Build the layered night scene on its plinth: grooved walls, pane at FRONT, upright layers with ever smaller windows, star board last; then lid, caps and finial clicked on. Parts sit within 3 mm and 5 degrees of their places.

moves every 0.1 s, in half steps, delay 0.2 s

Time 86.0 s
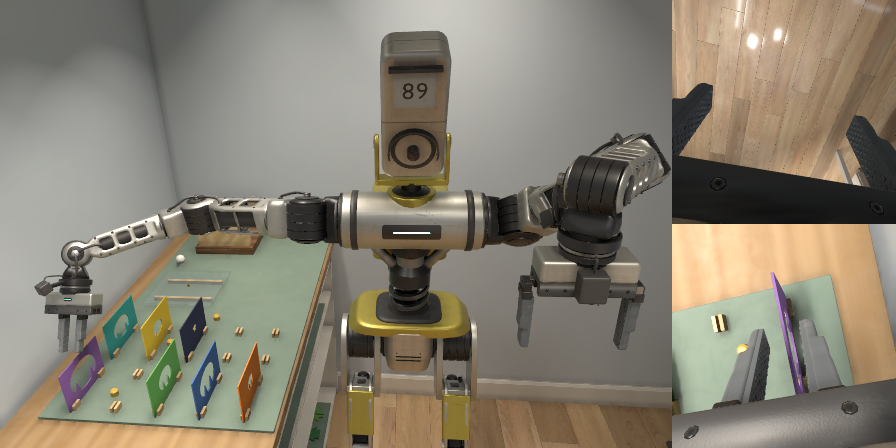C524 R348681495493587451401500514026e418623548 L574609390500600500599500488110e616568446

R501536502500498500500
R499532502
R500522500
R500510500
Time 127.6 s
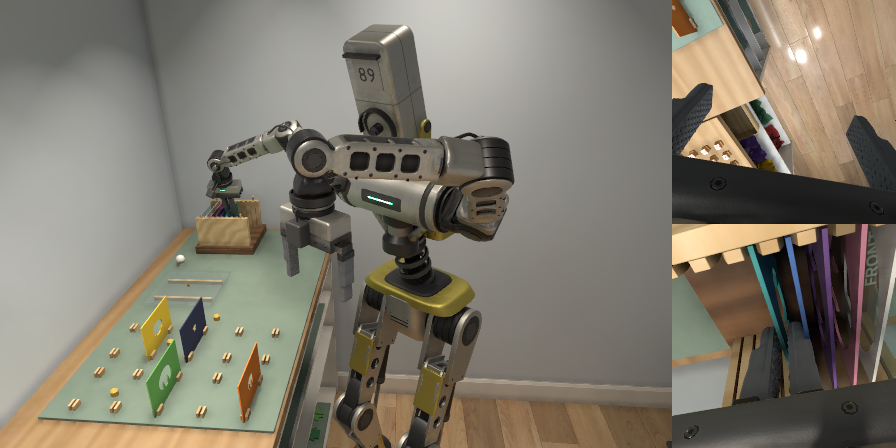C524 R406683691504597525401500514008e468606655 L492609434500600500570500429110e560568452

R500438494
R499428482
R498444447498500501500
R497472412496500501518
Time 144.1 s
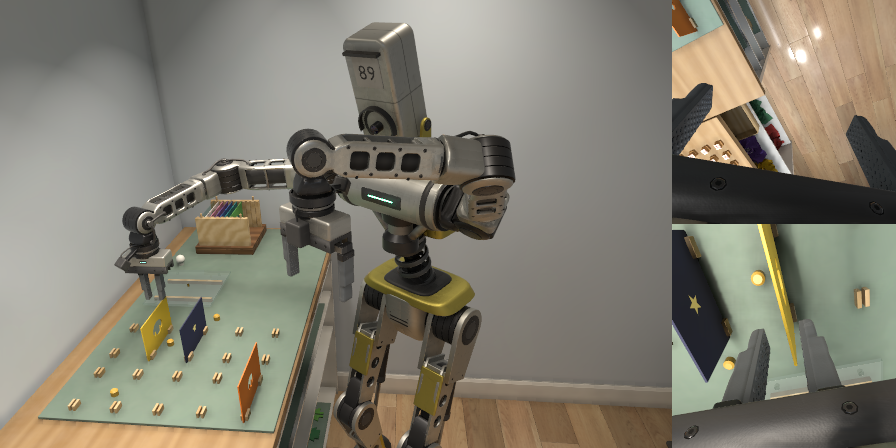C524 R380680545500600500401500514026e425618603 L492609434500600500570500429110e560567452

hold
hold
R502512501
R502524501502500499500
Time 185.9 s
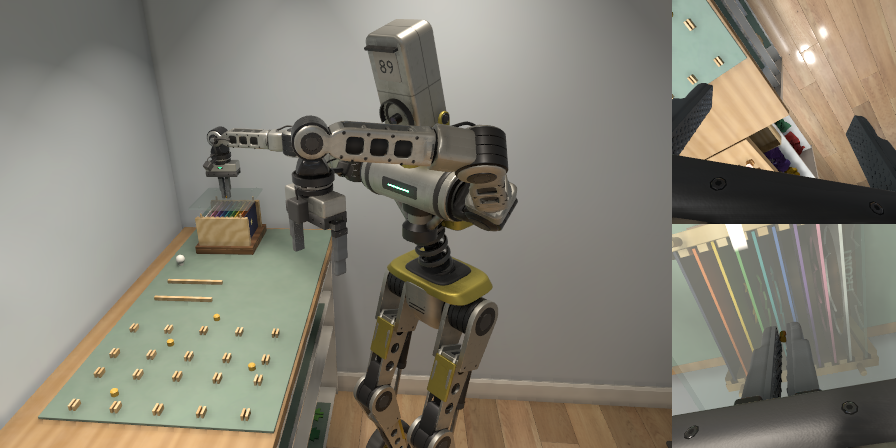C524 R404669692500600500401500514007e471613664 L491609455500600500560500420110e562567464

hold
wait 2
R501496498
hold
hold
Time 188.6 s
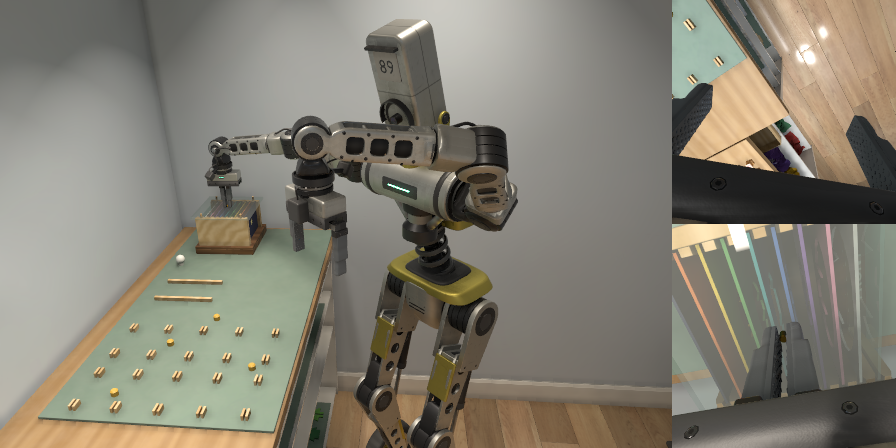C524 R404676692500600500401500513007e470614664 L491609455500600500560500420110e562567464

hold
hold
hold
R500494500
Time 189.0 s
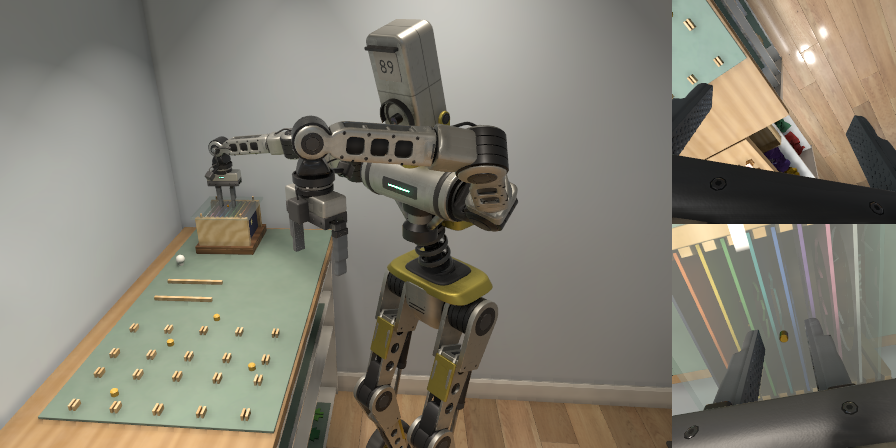C524 R404676692500600500401500513035e470614664 L491609455500600500560500420110e562567464

R502476499
R502462483
R504462447496500499500
R506474415492500500500
R506496399490500501500
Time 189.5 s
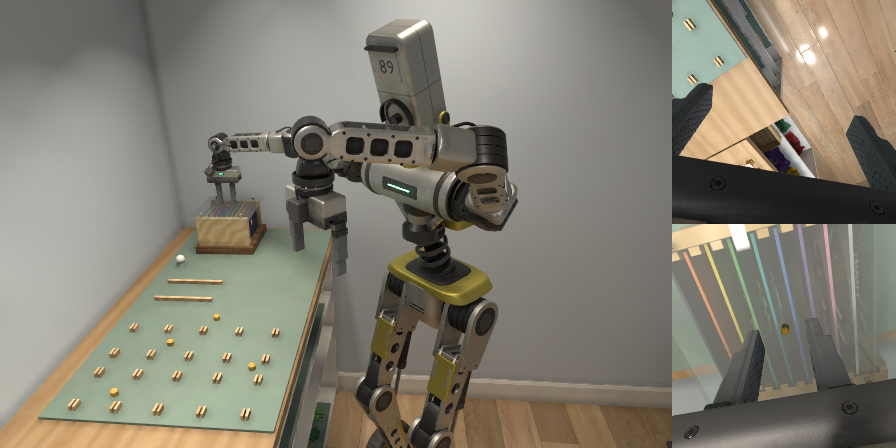C524 R404672690500600500401500513035e472613665 L491609455500600500560500420110e562567464

R507516393488500501500
R508528390488500501500
R508532392488500501500
R508532392488500501500
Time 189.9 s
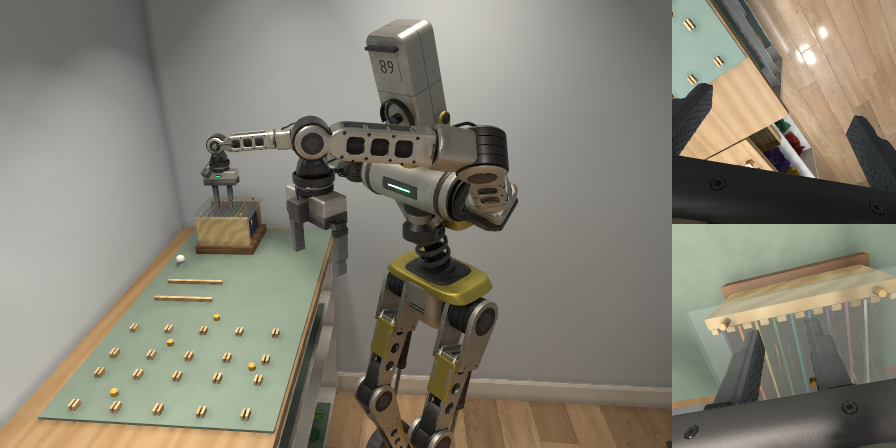C524 R405670670500600493401500513035e477611669 L492609455500600500560500420110e562567464

R507532395488500501500
R507532395488500501500
R507532393488500501500
R507530395488500503500
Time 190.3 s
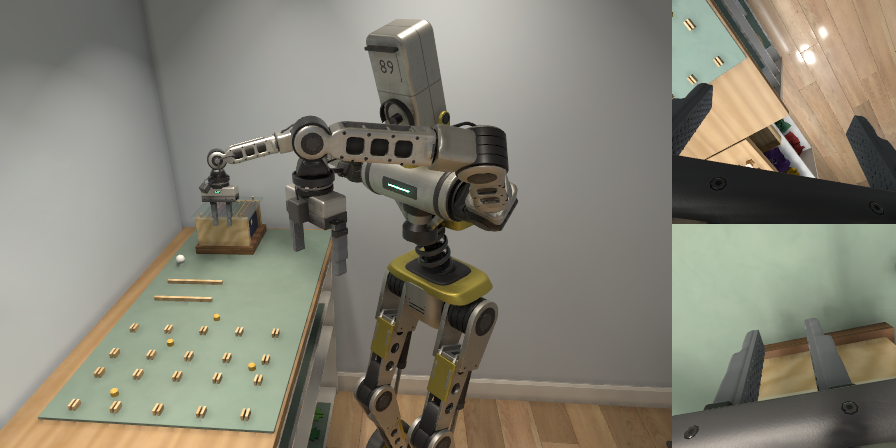C524 R407677647498599485401500513035e478611669 L491609455500600500560500420110e562567464

R507530395488500503500
R507532395490500501500
R507532393490500501500
R507530395488500501500
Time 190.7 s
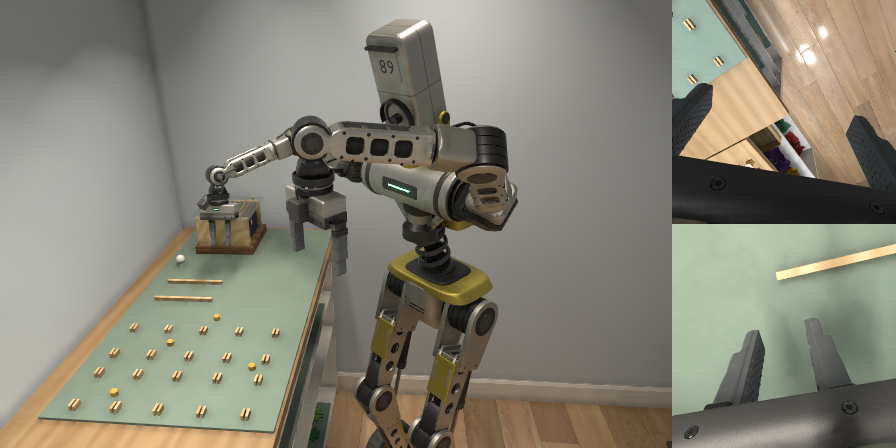C524 R409684624497597477401500513035e474612666 L491609455500600500560500420110e562567464

R507530395488500501500
R507530395488500503500
R507530395488500503500e463518462
R507530395490500501500e461514455
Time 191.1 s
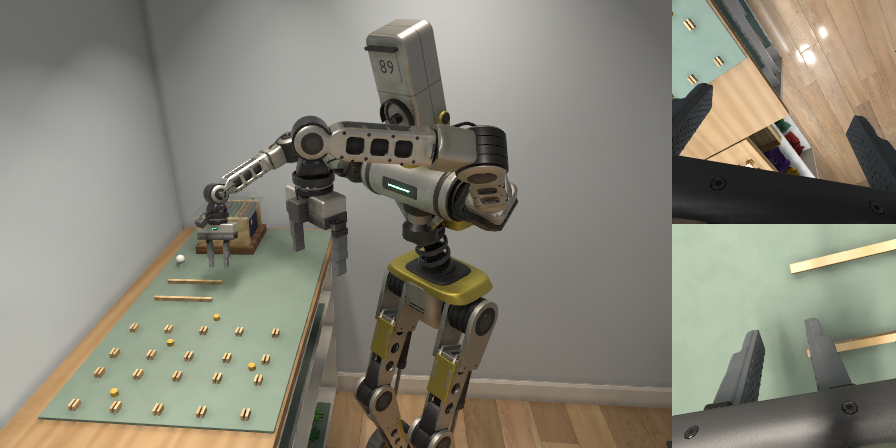C524 R410691601497595470401501513035e466616660 L491609455500600500560500420110e562567464

R506528399490500501500e462520450
R507526409490502503500
R507522426492502502500
R504514445494500502500
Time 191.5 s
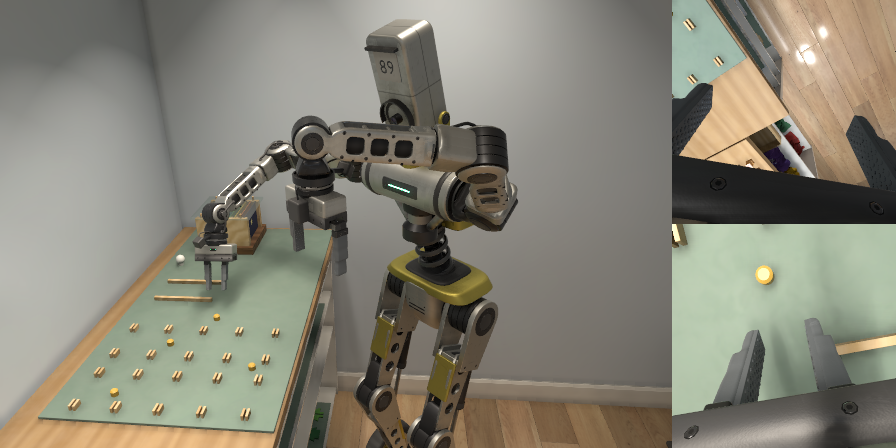C524 R412698576495592462401501514035e457622648 L491609455500600500560500420110e562567464

R501510467
R500504485498500501500
hold
hold
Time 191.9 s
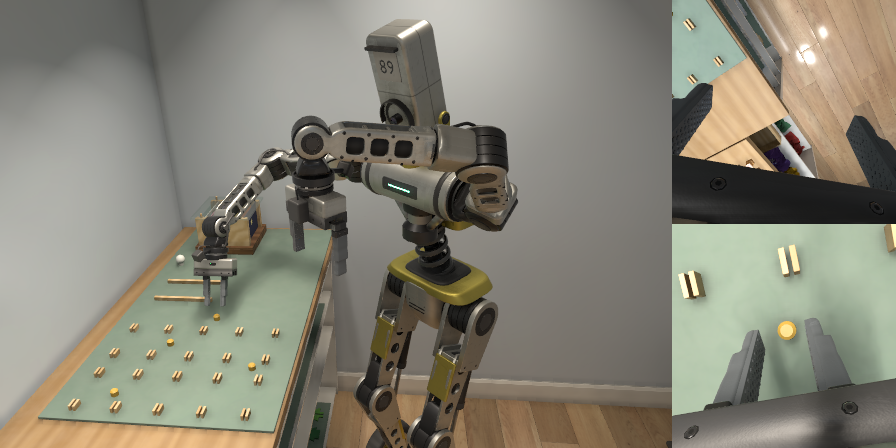C524 R413701566494591459401500514035e454624644 L491609455500600500560500420110e562567464

hold
hold
R499502502
hold
hold
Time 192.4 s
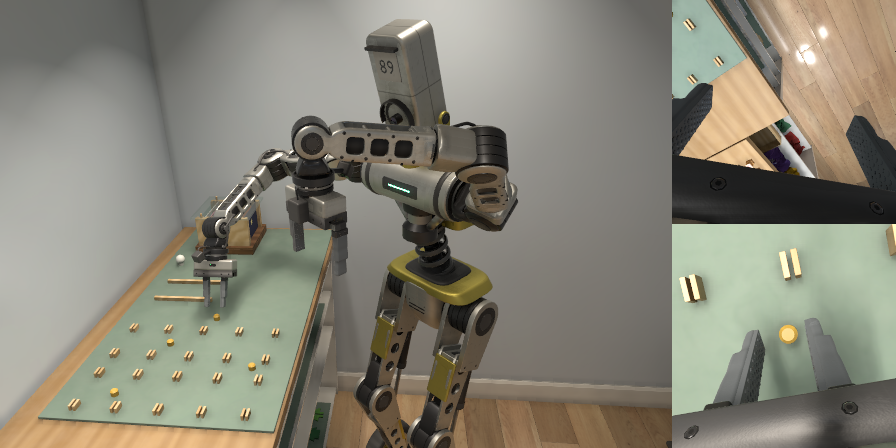C524 R413701566494591458401500514035e454624644 L491609455500600500560500420110e562567464

hold
R502510499
R502522499
R500532500
R501536502
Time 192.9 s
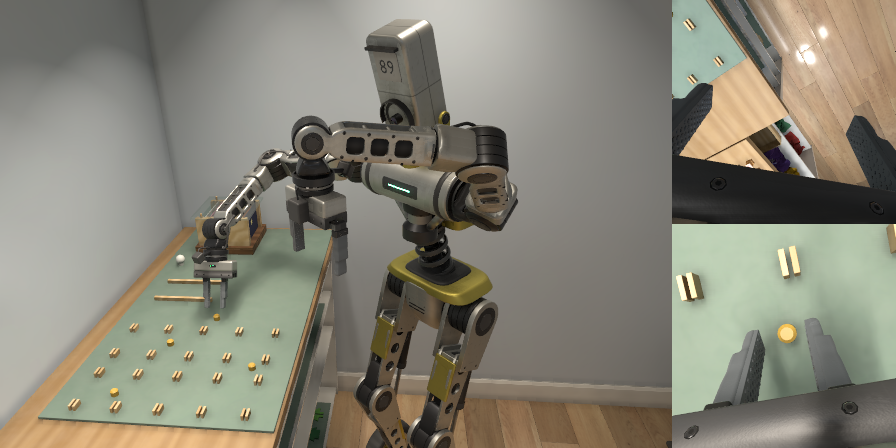C524 R413702566494591458401500514035e454624644 L491609455500600500560500420110e562567464

R501530502
R500522500
R499510498
R500504500
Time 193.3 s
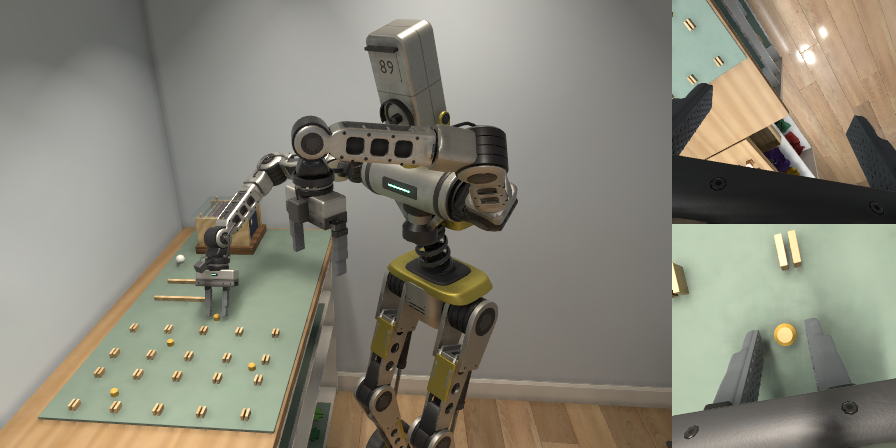C524 R413709566494591458401500514035e454627642 L491609455500600500560500420110e562567464

hold
R500500500500500500466
hold
hold
hold
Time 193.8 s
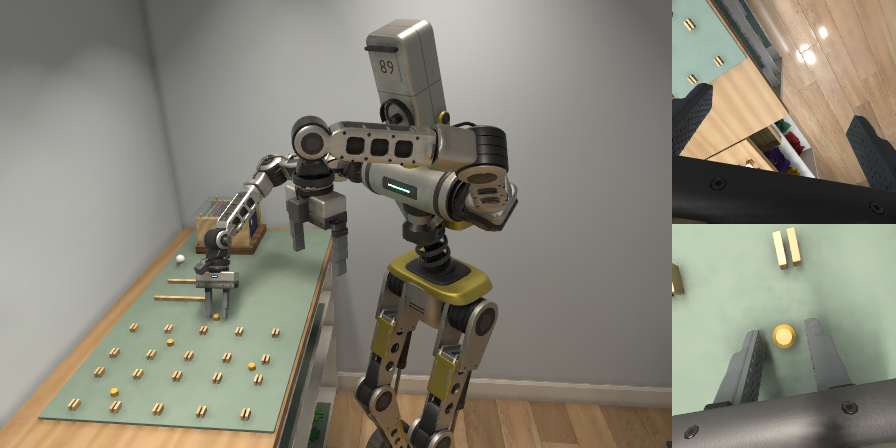C524 R413710566494591458401500514035e454628642 L491609455500600500560500420110e562567464

R500496500
R501480502
R499460504
R498434517500504500500
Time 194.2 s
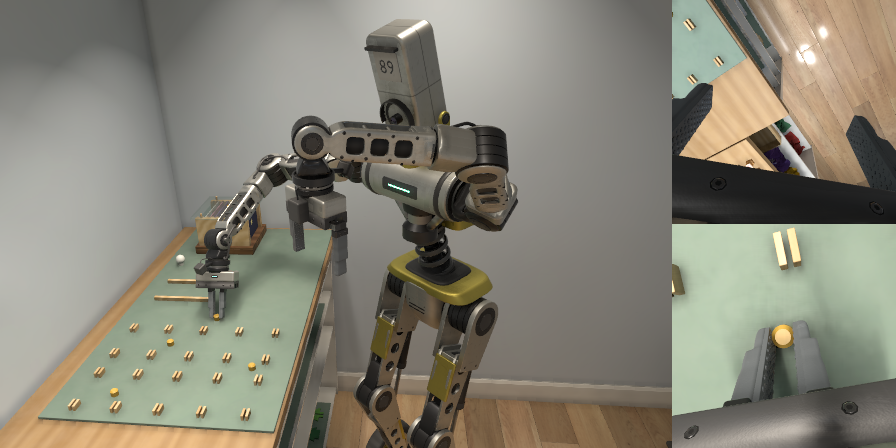C524 R413710566494591458401500514017e454628642 L491609455500600500560500420110e562567464

R499416533500510500500
R499420558500518500500
R499438581500526500500
R499454596499530498500
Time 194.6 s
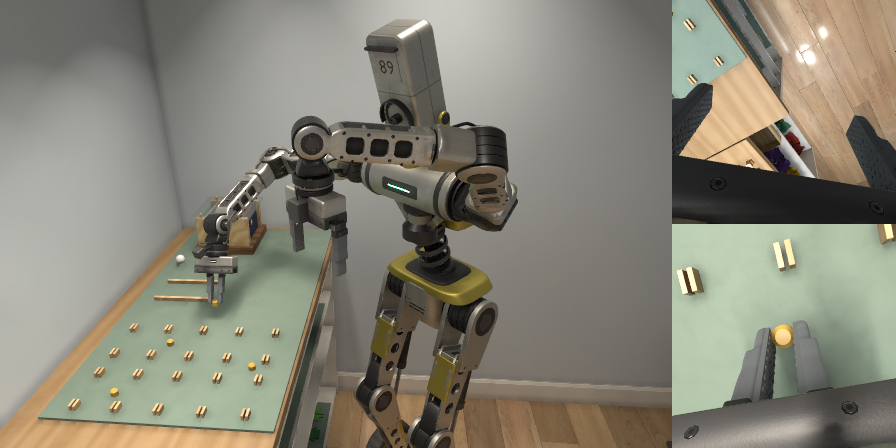C524 R412697570492591458402500518017e456622648 L491609455500600500560500420110e562567464

R500466601499530498500
R501472603500530500500
R501472603500532500500
R503472603500532500500
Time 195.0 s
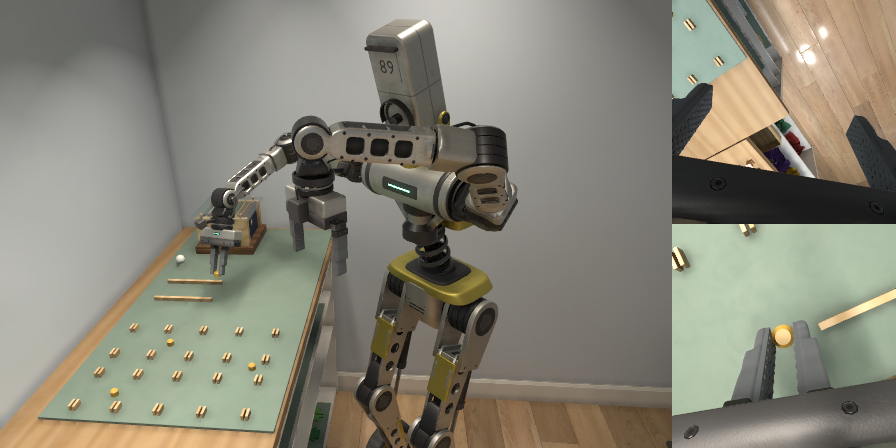C524 R412686589484591461407500537017e468615662 L491609455500600500560500420110e562567464

R505472604500530500500e567480540
R505472604500530500500e568486536
R507472604500530500500
R509474605502530499500
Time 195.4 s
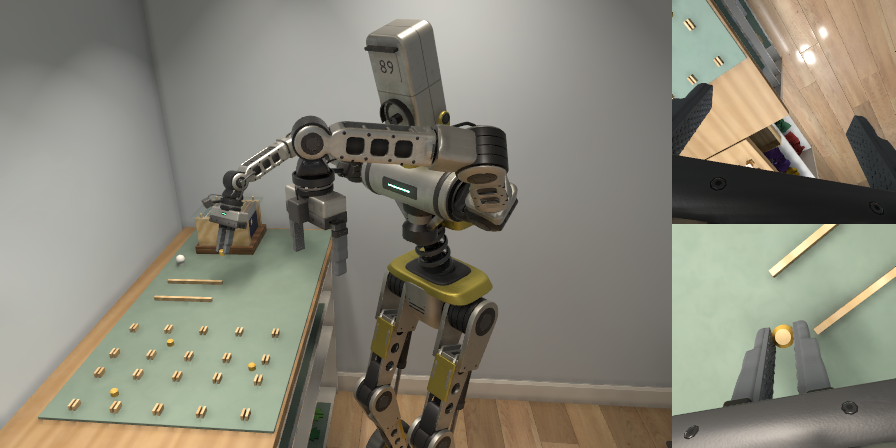C524 R413680612475591465419500558017e482610672 L491609455500600500560500420110e562567464

R509474605502530499500
R511472605500530500500
R514472606500530500500
R516474606500530500500
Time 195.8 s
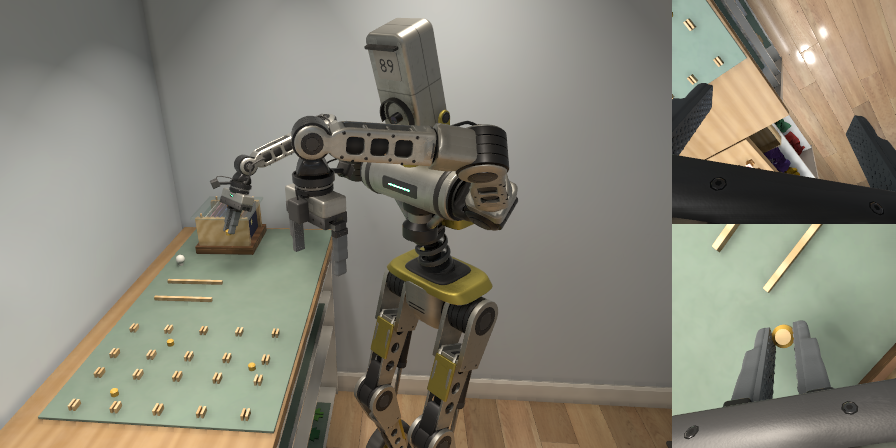C524 R415674634468591472434500575017e496606677 L491609455500600500560500420110e562566464

R515476602500528500500e547492506
R515482593500526500500e538500504
R513492581500522500500
R511506555502514499500
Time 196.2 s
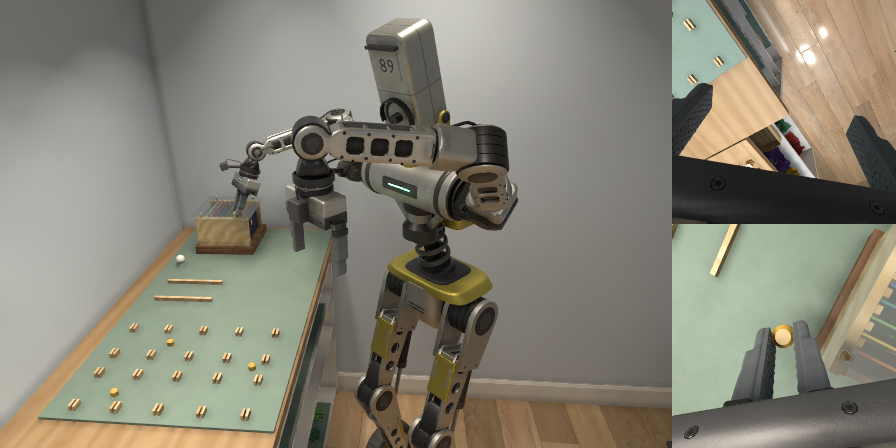C524 R418668657463590479452500587017e508603680 L492609455500600500561500420110e562567464

R505516528502508499500
R500514508
hold
hold
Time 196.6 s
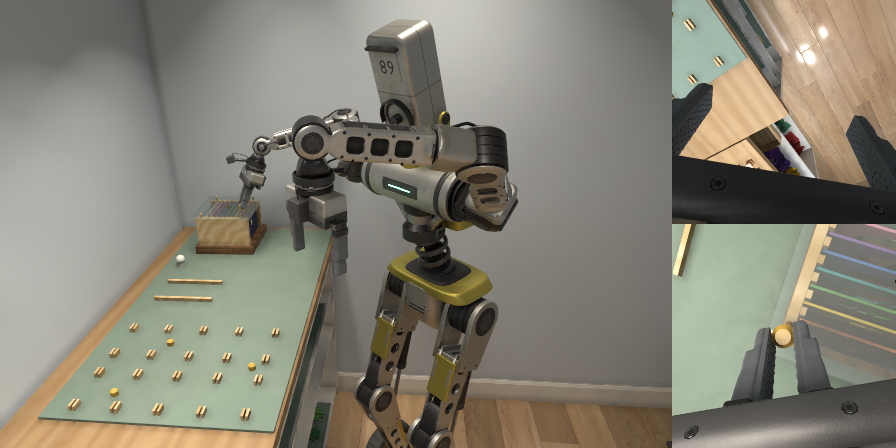C524 R420669669461591484463500593017e512604680 L491609455500600500560500420110e562567464

R500500500
R498502501
R493510498
R486516493
R489516497
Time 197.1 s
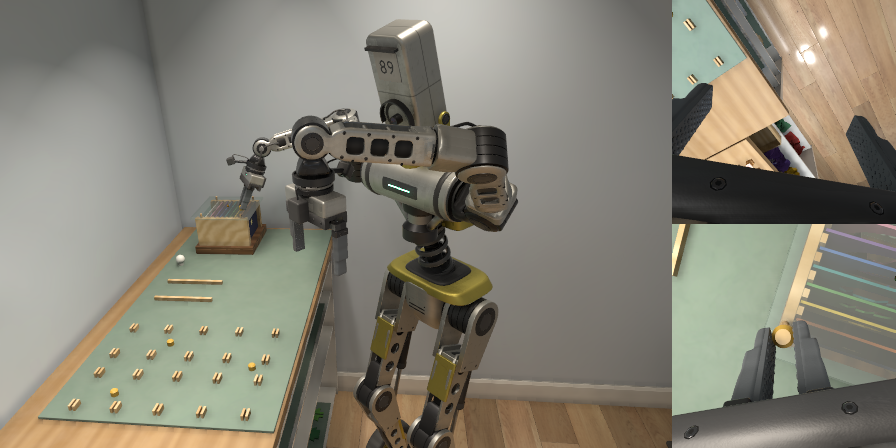C524 R420670669461591484462500593017e512604680 L491609455500600500560500420110e562567464

R498512499
R500508500
R500506500498500501500
R500508500
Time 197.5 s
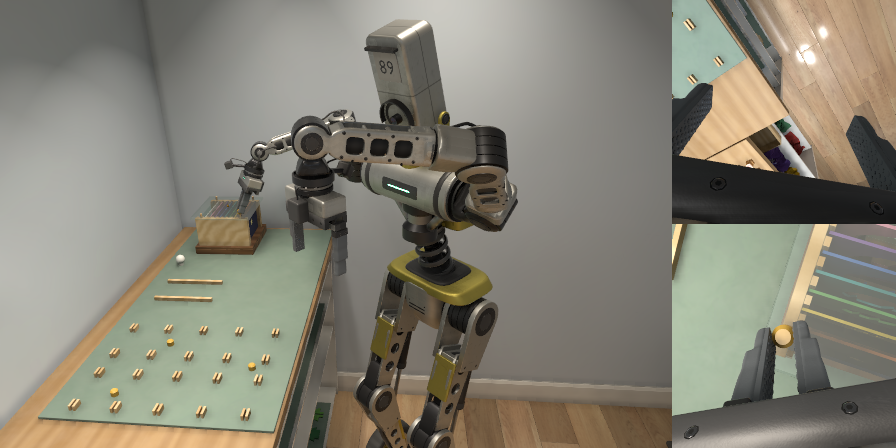C524 R418673669461591484462500593017e510604680 L491609455500600500560500420110e562567464

R500506500
R500506500
hold
hold
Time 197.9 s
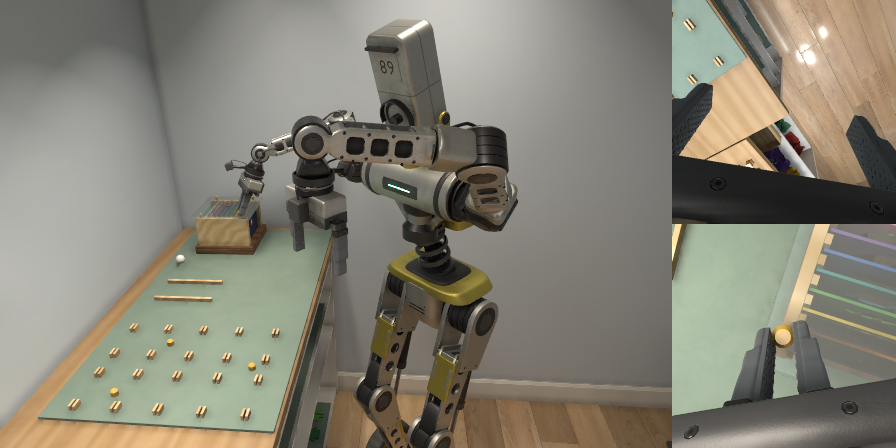C524 R418674669461590484462500593017e509605680 L491609455500600500560500420110e562567464

hold
R500504500
R500510500
R500514500
R500518500
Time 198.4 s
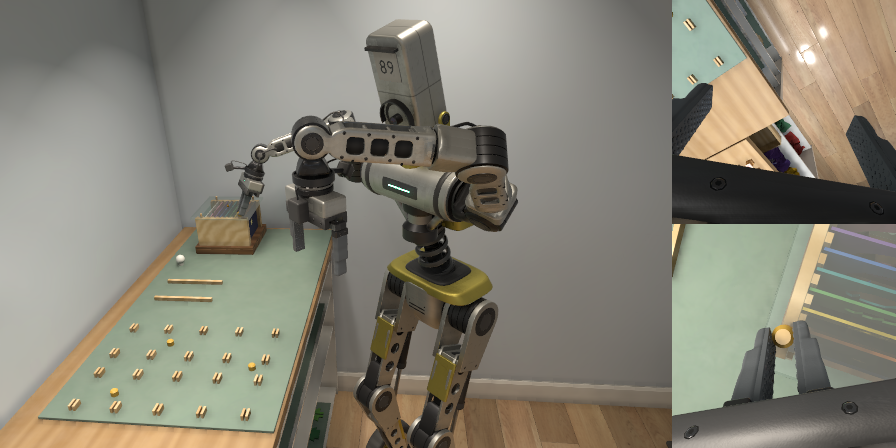C524 R418675669461591484462500593017e509605680 L491609455500600500560500420110e562567464

hold
R500514500501500498500
R500510500
R500506500
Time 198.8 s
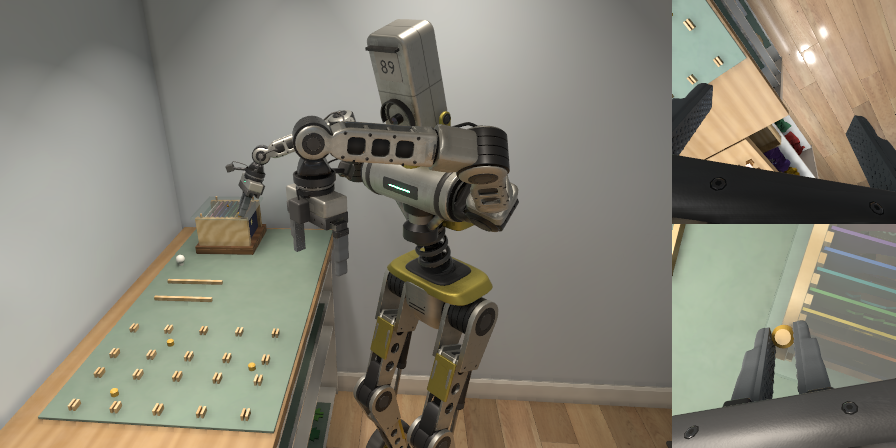C524 R418675669460590484463500593017e509605680 L492609455500600500560500420110e562567464

R500504500
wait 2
R500500500
R500498500
R500496500
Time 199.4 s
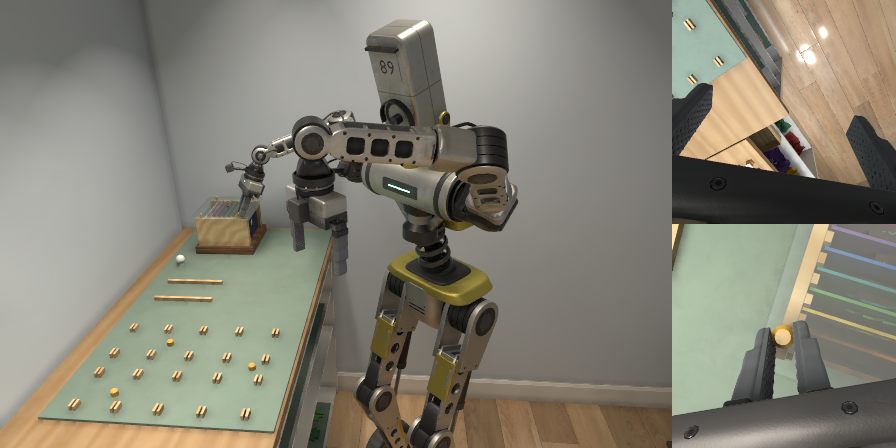C524 R418675669460590484463500593017e509605680 L492609455500600500560500420110e562567464

hold
hold
R500498500500500500518
hold
hold
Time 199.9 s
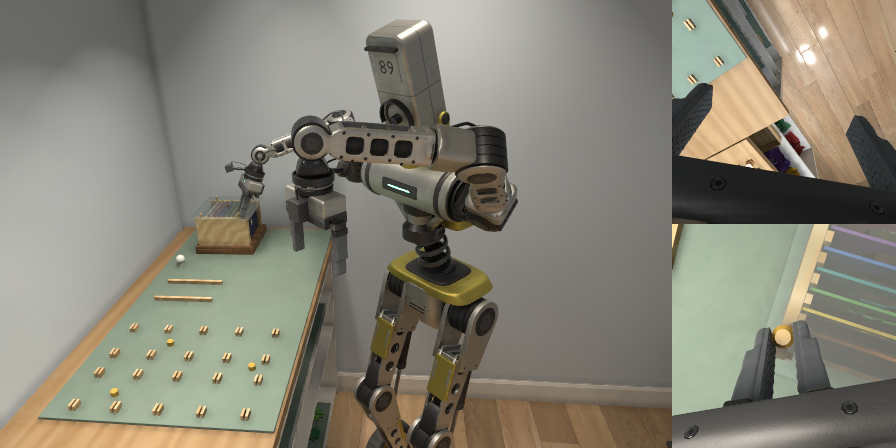C524 R418675669461591484463500593017e509605680 L491609455500600500560500420110e562567464

hold
R500490500
R500468500e511500501
R495456483
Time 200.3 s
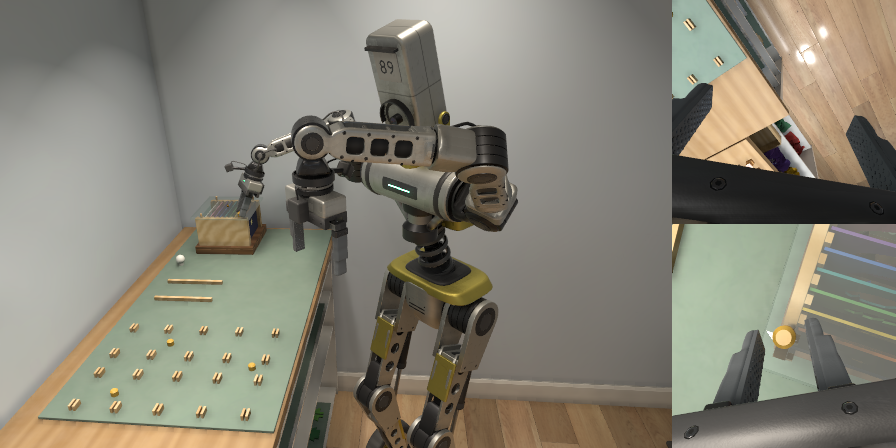C524 R418675669461591484463500593035e509605680 L491609455500600500560500420110e562567464

R481456451
R469472421
R462494405
R461512399
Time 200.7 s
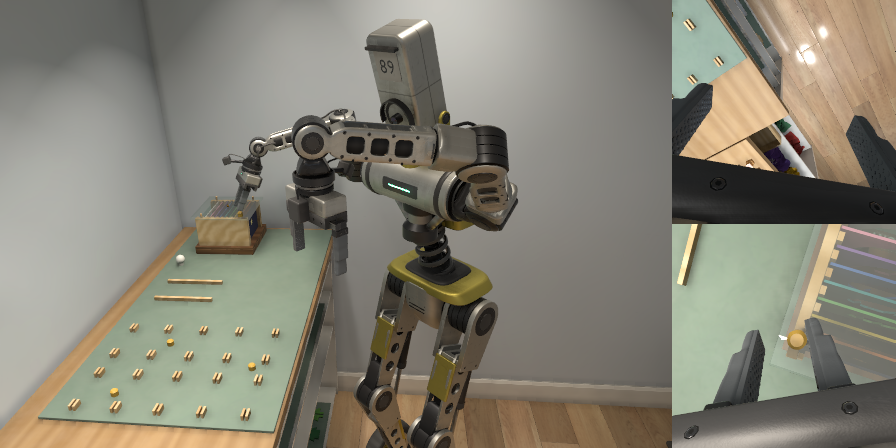C524 R417667664461590484463500593035e509603680 L492609455500600500560500420110e562567464

R462522398e434514485
R466524397e435520482
R470522396e434522478
R477524397
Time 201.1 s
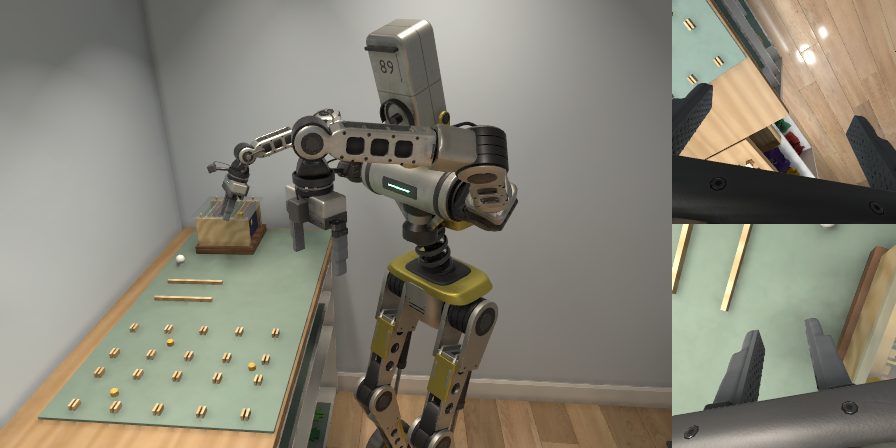C524 R408668643461591484463500593035e496603677 L491609455500600500560500420110e562567464

R482524395
R488526393
R492524392
R498524393
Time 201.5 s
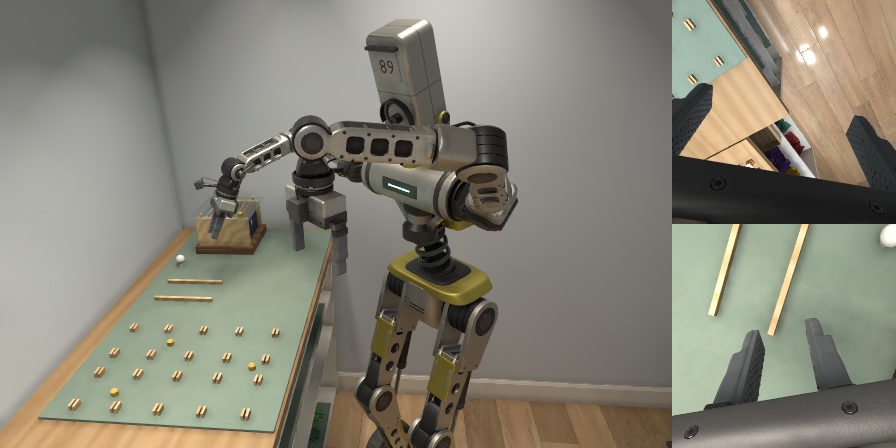C524 R403673621461591484463500593035e481608671 L491609455500600500560500420110e562567464

R503524394
R507524393
R511524394
R517524394
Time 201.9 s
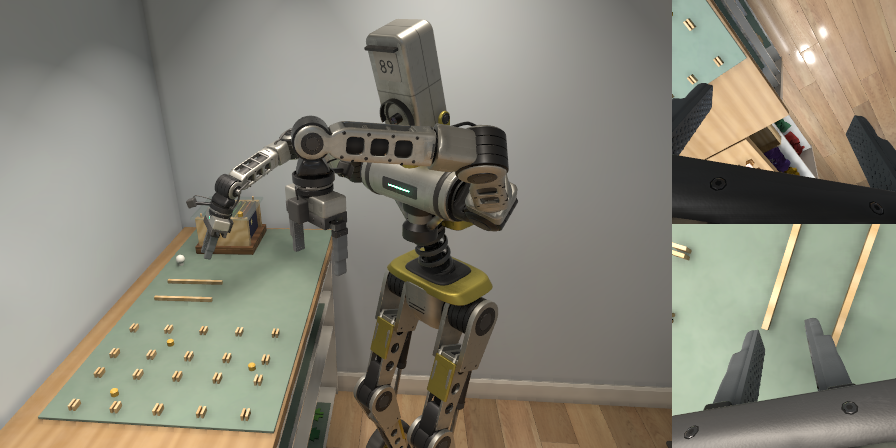C524 R402679598461591484463500593035e468615662 L491609455500600500560500420110e562567464

R524522394
R528522397e457524431
R533524398
R537524399
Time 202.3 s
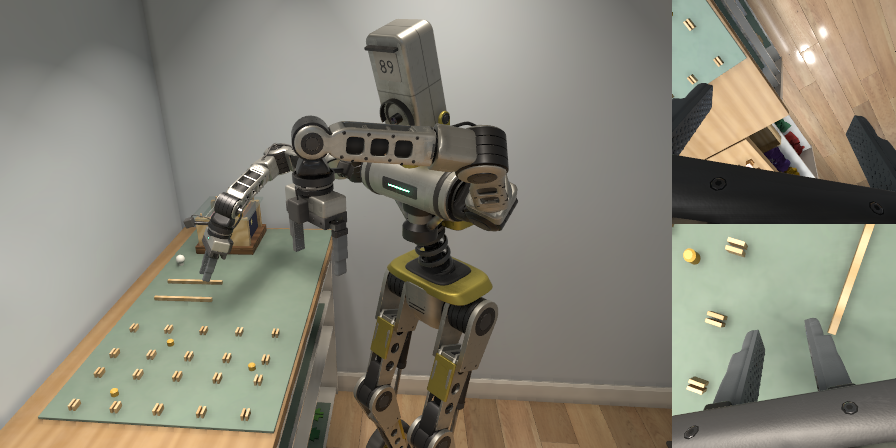C524 R406684575461591484463500593035e457623648 L491609455500600500560500420110e562567464

R542526402
R545524405
R551524406
R556526408
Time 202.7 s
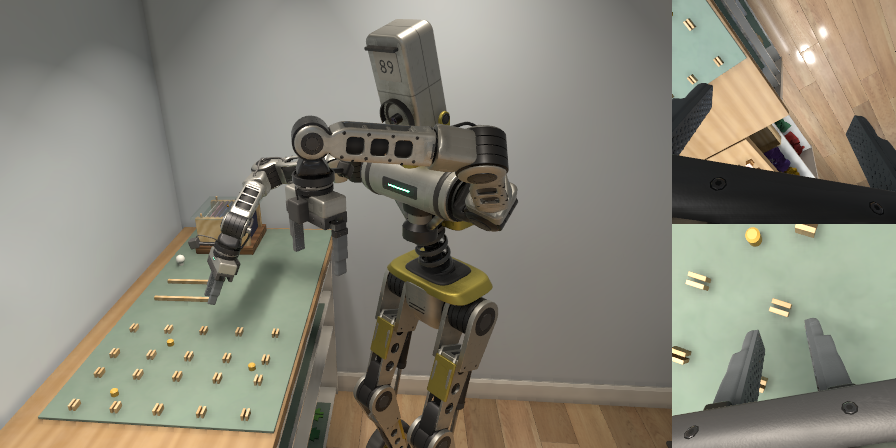C524 R414689553461591484463500593035e449629632 L491609455500600500560500420110e562567464

R561526411
R564524415e500524415
R567524418e506522414
R566522422
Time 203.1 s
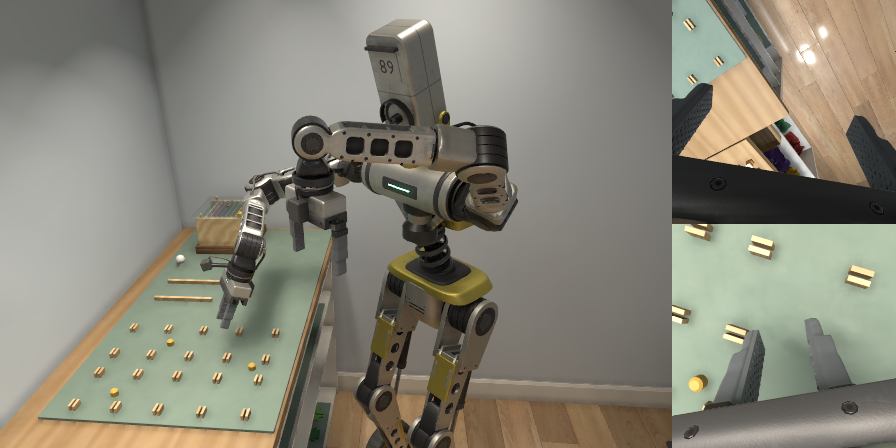C524 R426694533461591484463500593035e447636613 L491609455500600500560500420110e562567464

R562522430
R547516444
R533512462
R519508478
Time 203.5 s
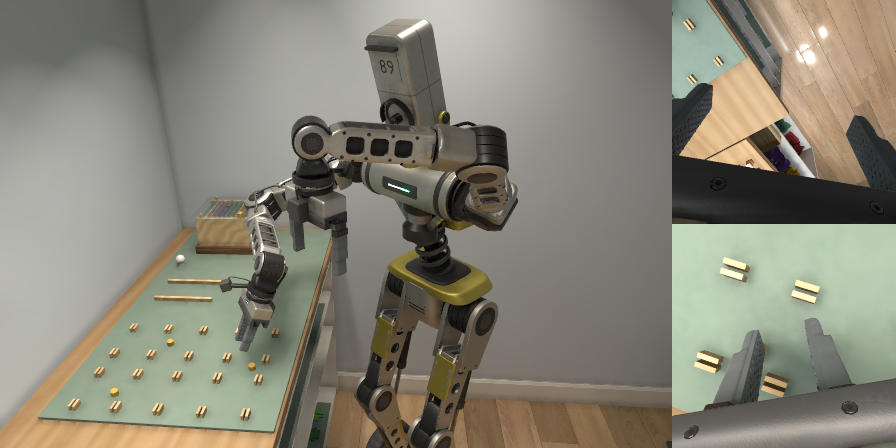C524 R439699516461591485463500593035e449641596 L491609455500600500560500420110e562567464

hold
hold
hold
hold
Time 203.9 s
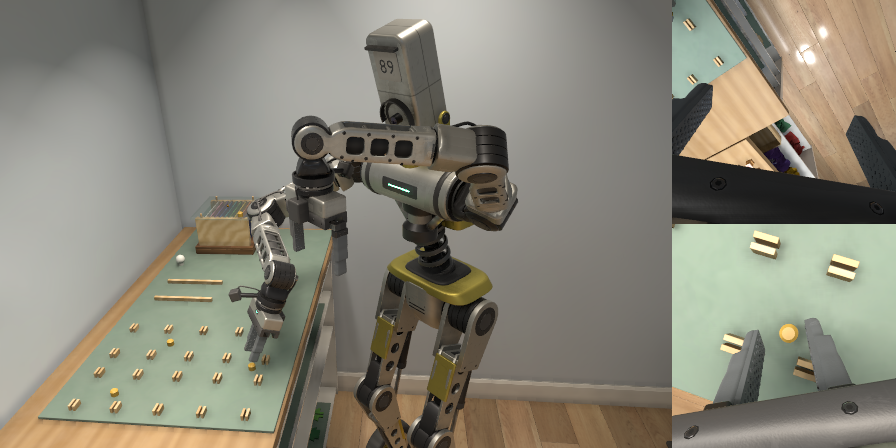C524 R444701511460591484463500593035e451643589 L491609455500600500560500420110e562567464

R500510500499500498500
R501522502
R501532502
R500534500
R500530500
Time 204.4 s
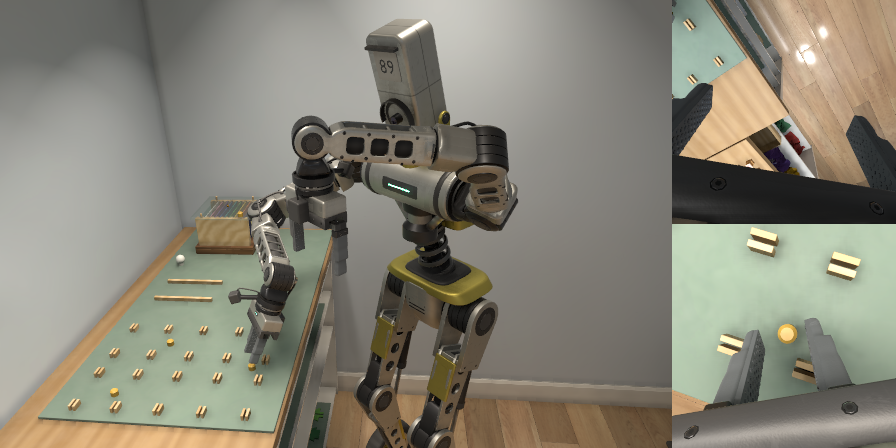C524 R444704511461591484463500593035e452644590 L491609455500600500560500420110e562567464

R500522500
hold
R500504500
hold
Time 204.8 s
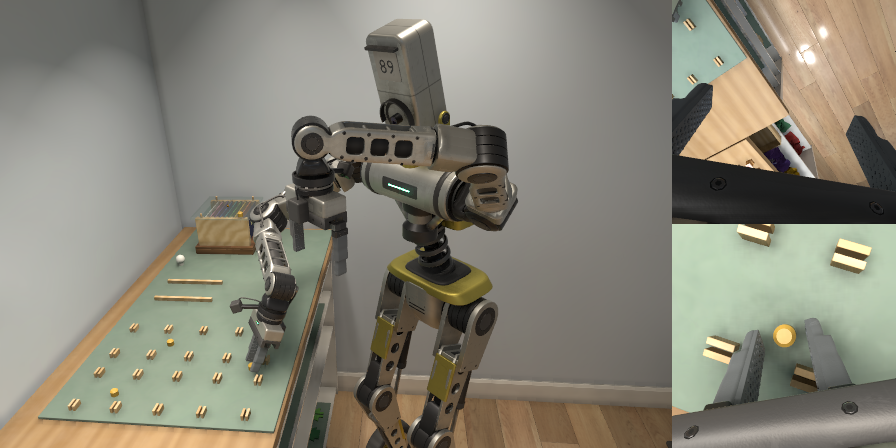C524 R444710511461591484463500593035e453646590 L491609455500600500560500420110e562567464

R500500500500500500466
hold
hold
hold
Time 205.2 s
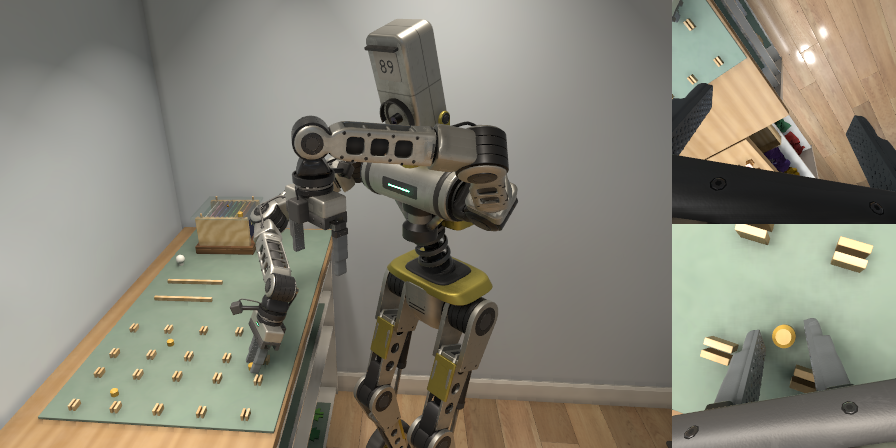C524 R444710511461591484463500593019e453646590 L491609455500600500560500420110e562567464

R501488502
R501470502
R491446513500504500500
R479426530500510500500
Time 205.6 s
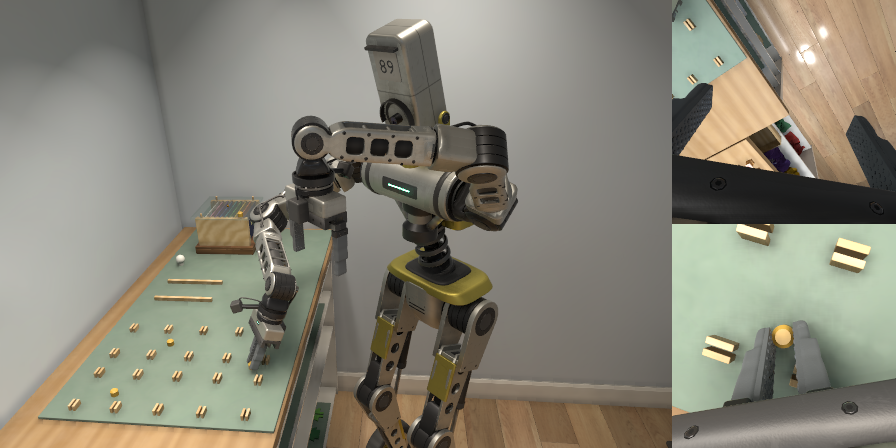C524 R444708511461591484463500593017e453646590 L491609455500600500560500420110e562567464

R465424555500518500500
R454440574500526500500e477462560
R447458587501530498500
R442472592502532499500
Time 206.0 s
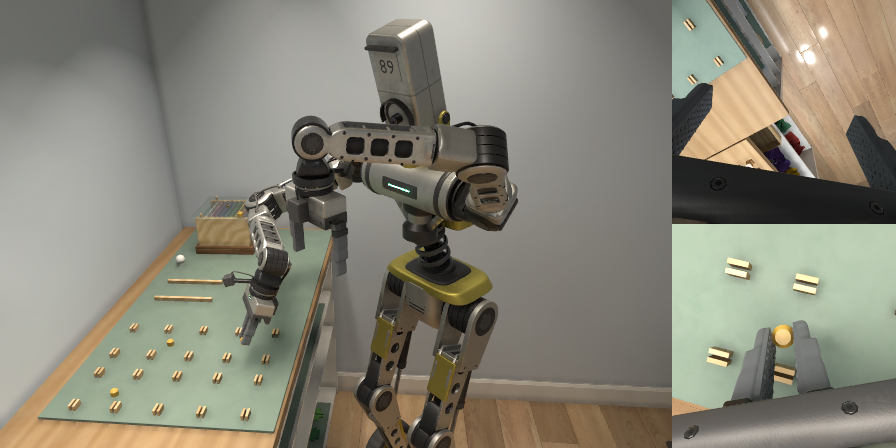C524 R439694520460591488472501596017e449640596 L491609455500600500560500420110e562567464

R443480596500532500500
R445484597500532500500
R446484599500534500500
R450484600502534499500
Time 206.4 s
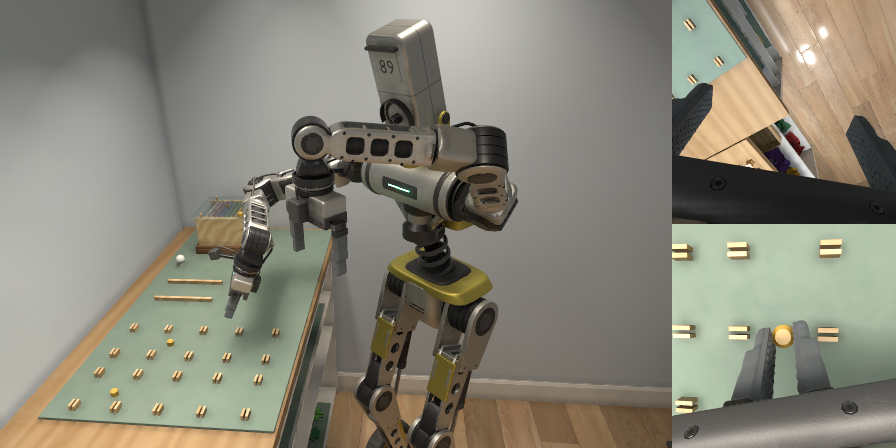C524 R427688540458591497495501600017e447635611 L491609455500600500560500420110e562567464

R455484603502532499500
R459484604500532500500
R462484605501532502500
R464484607502532501500
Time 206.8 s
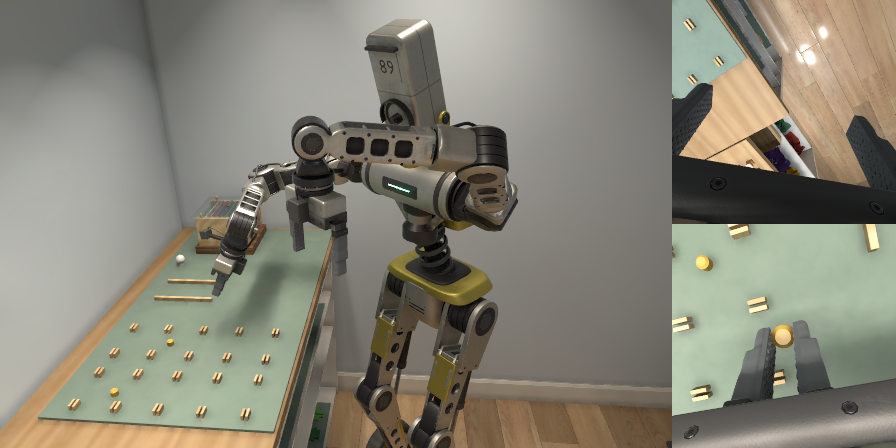C524 R417684562459591508519500598017e448631627 L491609455500600500560500420110e562567464

R469484608502532499500
R471484609500532500500
R476484610500532500500
R479484609500532500500
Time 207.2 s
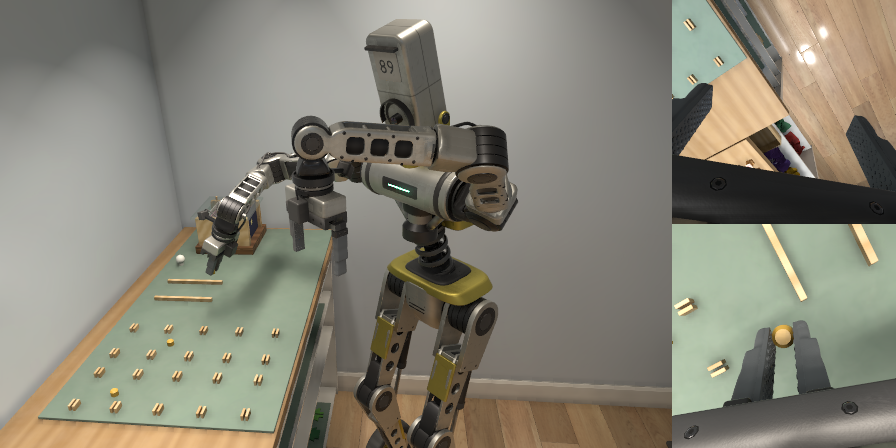C524 R409680588462591519545500589017e455625645 L491609455500600500560500420110e562567464

R484484610502532499500
R488484611502530499500
R493484612500530500500
R496484611500532500500
